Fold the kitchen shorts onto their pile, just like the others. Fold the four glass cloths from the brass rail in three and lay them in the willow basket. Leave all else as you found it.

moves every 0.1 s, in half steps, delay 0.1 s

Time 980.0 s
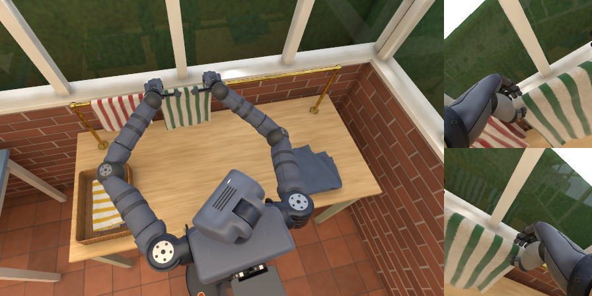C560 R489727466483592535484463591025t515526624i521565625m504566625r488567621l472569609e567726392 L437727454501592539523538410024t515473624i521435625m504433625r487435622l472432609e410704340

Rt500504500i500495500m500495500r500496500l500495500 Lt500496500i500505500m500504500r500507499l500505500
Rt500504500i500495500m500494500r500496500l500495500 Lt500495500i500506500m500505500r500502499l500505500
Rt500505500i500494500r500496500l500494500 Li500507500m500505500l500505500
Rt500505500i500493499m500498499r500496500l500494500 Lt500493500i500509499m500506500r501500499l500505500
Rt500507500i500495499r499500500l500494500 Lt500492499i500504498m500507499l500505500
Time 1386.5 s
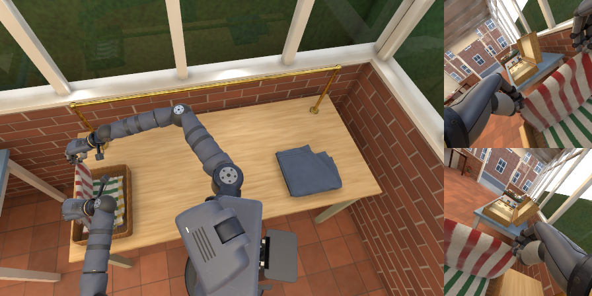C560 R353753375464592484409462485000t517543622i522557625m504552624r488551621l473552609e469705406 L365755324461592509592538503000t514461625i520450626m504450625r487453622l472451610e414721239

R543538509501500494500 L541536509499500492500
R545536509501498494500 L541536507499500494500
R545538509501498494500 L541536507499500494500
R543536507501500494500 L541538509499500492500
R543538507501500494500 L539538509499500492500e507518509
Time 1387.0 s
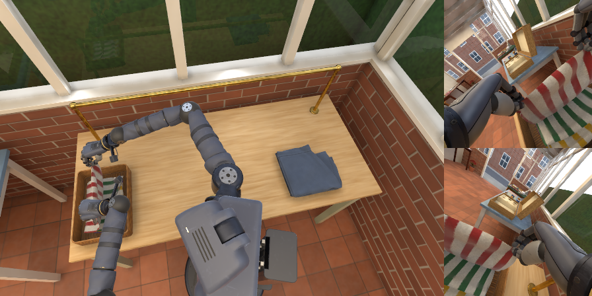C560 R364762377469594485407466484000t517543622i522557625m504552624r488551621l473552609e477707410 L375764326467594508594533503000t514461625i520450626m504450625r487453622l472451610e416728241

R543538509501498492500 L541538509501500494500e507516509
R541538509501498492500 L541536507501498494500
R537534508501500494500 L537534508499498494500
R533530506501500494500 L531530506499500494500
R525522505 L525522505
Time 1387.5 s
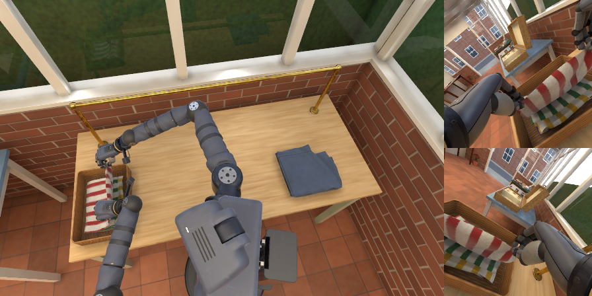C560 R376773380475596486405473483000t517543622i522557625m504552624r488551621l473552609e483709412 L386775328473596508596527504000t514461625i520450626m504450625r487453622l472451610e418733244

R516514502 L516516502500500498500
R508506499500500498500 L508508501500500498500
hold
R500500500
R500500500
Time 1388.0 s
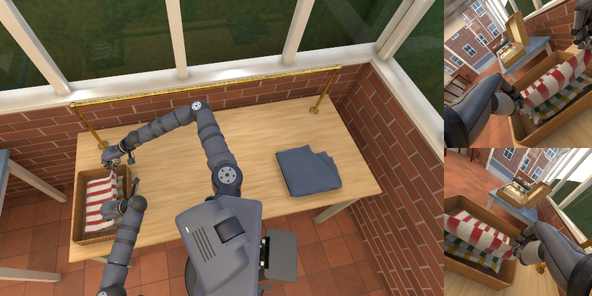C560 R378775380476596486405474483000t517543622i522557625m504552624r488551621l473552609e485710413 L389777329474596508597526503000t514461625i520450626m504450625r487453622l472451610e419734245

hold
hold
R494496497 L494496499
R487494495502500498500 L487492495500498498500
R477492495502500496500 L477492493502498496500
R469492494501498494500 L469494494501498494500
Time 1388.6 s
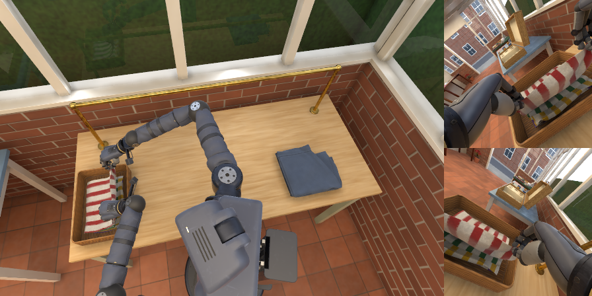C560 R375774379478597487405476483000t517543622i522557625m504552624r488551621l473552609e482709412 L386776328475597508597524504000t514461625i520450626m504449625r487453622l472451610e418734244

R461498491503498496500 L463500492499496494500
R459506491503500496500 L459506491497494494500
R461514493503500494500e453498477 L459512491497496494500e498494502
R465518492503500494500 L465516492499496494500e498494502
R469526492503500496500 L469524494499496494500
